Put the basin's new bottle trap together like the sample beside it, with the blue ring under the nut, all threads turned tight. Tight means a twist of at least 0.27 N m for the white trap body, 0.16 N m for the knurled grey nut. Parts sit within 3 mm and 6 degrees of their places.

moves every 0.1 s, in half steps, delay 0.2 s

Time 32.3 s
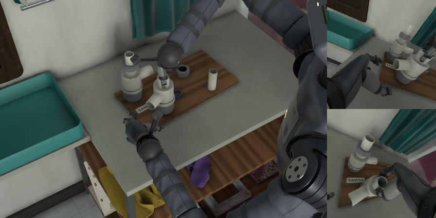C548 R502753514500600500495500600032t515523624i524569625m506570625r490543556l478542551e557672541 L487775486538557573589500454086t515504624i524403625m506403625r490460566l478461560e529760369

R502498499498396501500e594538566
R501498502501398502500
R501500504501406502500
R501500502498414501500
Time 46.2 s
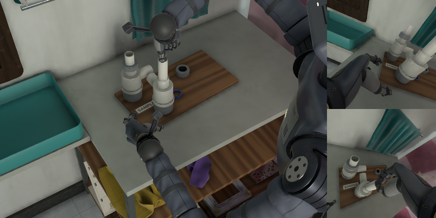C548 R501727514500600500513500599010t515534624i523559626m506559625r490540566l479539560e560658535 L487775486538557573589500454086t515504624i524403625m506403625r490460566l478461560e529761369

R500544500i501502500
R502548499t500501500m501502501
R502550499i501503501
R500548500m501503502
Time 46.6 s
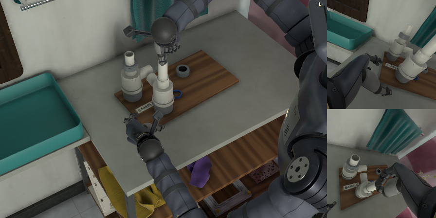C548 R501729514499600501513499599009t515533624i523557625m506558625r490540566l479539560e559660535 L488775485538557573589501454086t515504624i524403625m506403625r490460566l478461560e529760369

R500540500t500501500i500503502m500503502
R500534500i500504502
Rm500504502
hold
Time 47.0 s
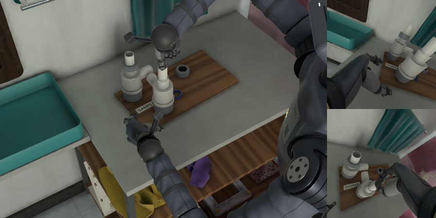C548 R501735514499600502513499599009t515534625i524557625m507558624r490540566l479539560e557662535 L488775485538557573589501454086t515504624i524403625m506403625r490460566l478461560e529761369

Rt501502500i501505502
Rm500504503
R502532499i501506502m500505503
R500520500
R500506500t501497499i500509501m500508502e502496499
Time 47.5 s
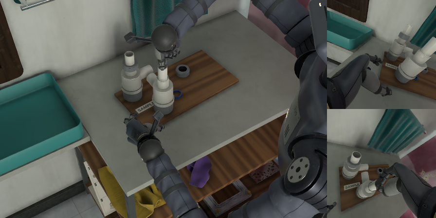C548 R501735514498600502513498599009t515534625i524558625m506558625r490540566l479539560e557662535 L488775485537557573589501454086t515504624i524403625m506403625r490460566l478461560e529761369

R500494500t500487499i500519500m500518501e506490500
R501482504t500479500i500525499m500526500e510488503
R509478512498496501500i500517499m500524499
R518484521498492501500i500505500m500506499
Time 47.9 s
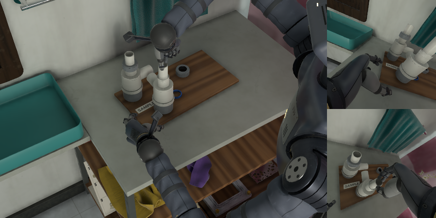C548 R501734514500600501513499599028t515528624i524572626m506571626r490540566l479539560e558661535 L487775486538557573589500454086t515504624i524403625m506403625r490460566l478461560e529761369

R532488542500484500500i500497500m500496500
R541490560500478500500m500493500
R544502563500472500500m500496500
R541516553500470500500
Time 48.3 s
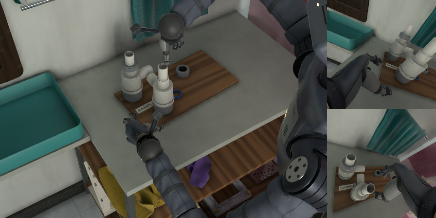C548 R506730521500600500504500600052t515514624i524581625m506582625r490540566l479539560e565659540 L487775486538557573589500454086t515504624i524403625m506403625r490460566l478461560e529760369

R527542535500468500500
R512566517500468500500
R505582507502468499500e513566531
R501588502502468499500e508576529
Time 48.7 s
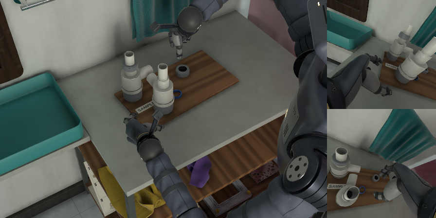C548 R514736531500600499480500598051t515514624i524580625m506580625r490540566l479539560e580664552 L487775486538557573589500454086t515504624i524403625m506403625r490460566l478461560e529760369

R500590500500468500500e508570523
R500588500498470501500e514562521
R502588499498470501500e512554515
R502588499501468502500e513556512
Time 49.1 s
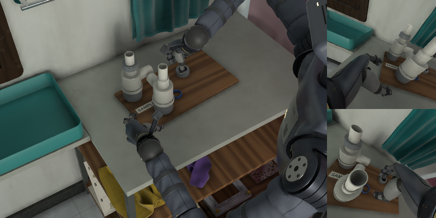C548 R514755531501600500457500590051t515514624i524580625m506580625r490540566l479539560e582678557 L487775486538557573589500454086t515504624i524403625m506403625r490460566l478461560e529761369

R500580500501470502500e509550507
R500570500500476500500
R500550500500482500500
R500530500501490502500
